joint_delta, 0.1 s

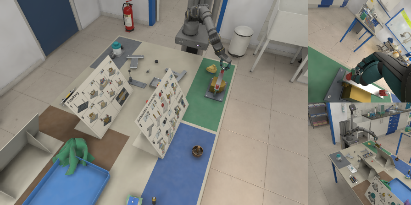R joints -28 51 3 50 30 57 -58, 536 370 141, -3 1 -100, 25 97 1, 12, tips 13 24 104, 18 48 105, 3 49 105. Torso joints 516. Base. Camera 1676 360 1032, -58 -26 -77, -40 92 -1

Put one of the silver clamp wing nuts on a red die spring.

R500501500500500499500504t500497500i500502500m500502500 B500500500
